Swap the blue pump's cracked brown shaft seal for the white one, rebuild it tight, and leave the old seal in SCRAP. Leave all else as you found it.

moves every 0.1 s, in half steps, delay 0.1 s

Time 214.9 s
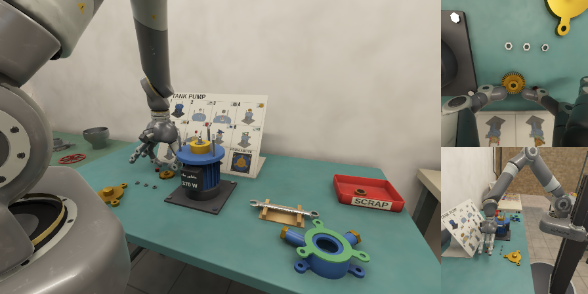C521 R452585421497600501409497541026t500474658i530625657m500524660r470625657e471443354

R503528500
R501518498
hold
hold
hold
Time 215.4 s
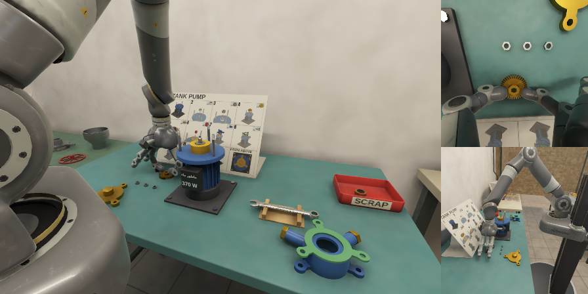C521 R452589421497600501410497543026t500474658i530625657m500524660r470625657e471445357

Rt500504500m500496500
Rt500505500m500495500
Rm500495500
Rt500504500m500495500
Rm500495500
Rt500503500m500495500
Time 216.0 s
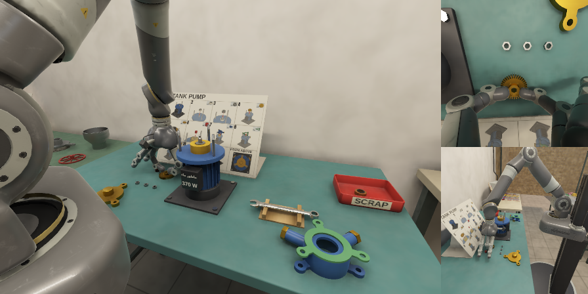C521 R452589421497600502410497543016t500479658i530625657m500518660r470625657e470445357

Rt500503500m500495500
Rt500502498i500499501m500495497
Rt500508495i500494505m500486491r500496503
Rt500513491i500493506m500477484r500492506
Rt500515490i500492506m500475483r500492506
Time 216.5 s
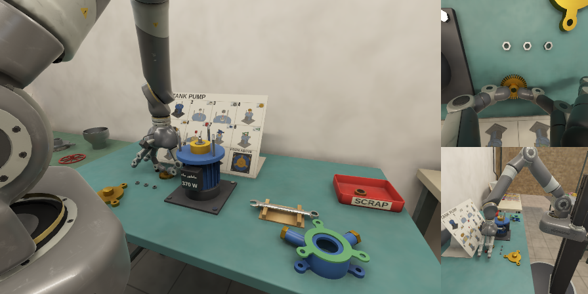C521 R452589421497600502410497543012t500480658i530623658m500515660r470624658e470445357

Rt500517490i500492506m500474483r500492506
Ri500492506r500492506
Ri500492505r500492505
Ri500492505r500492505
R500498500i500492505r500492505
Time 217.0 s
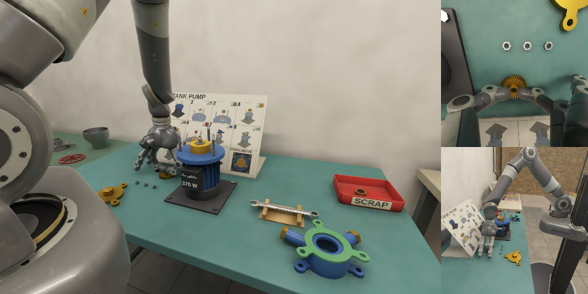C521 R452589421497600501410497543012t500480658i530609668m500516661r470609668e470445357

R500488500i500492505m500473482r500492505
R500472500i500492505r500492505
R501450498i500493504r500492504
R503430495
R509412494498498499500
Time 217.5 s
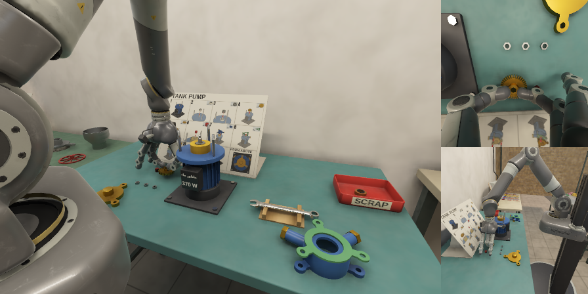C521 R452583421497600502410497543011t500480659i530599675m500515660r470599675e470442353

R514402490r500498501
R520400485498498499500
R528404478498496499500
R537408472498496499500
R546412466498496499500
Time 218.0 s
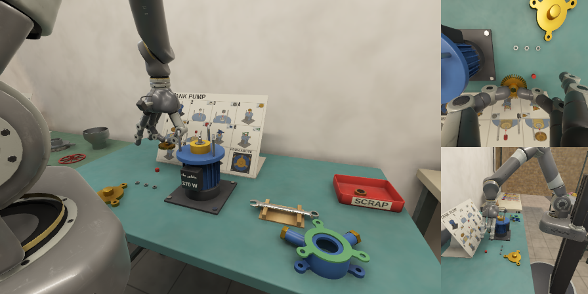C521 R458554416498600502409498540011t500480659i530597676m500515660r470595676e467428332

R554422457
R562432453498498499500
R568446448497496498500
R573458444
R576476443498498499500i500499500m500475483
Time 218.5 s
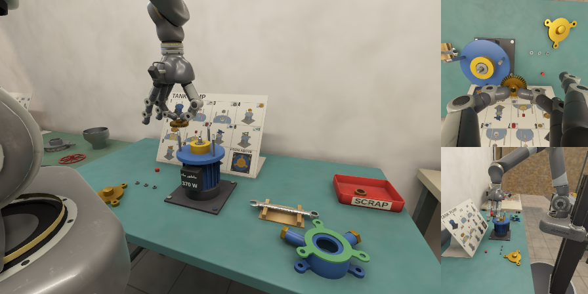C521 R472536405499600501407499538011t500480659i530597676m500515660r470595676e462421317

R569496446
R544518465
R520530485i500498500
R507522497
R501508498498500499500
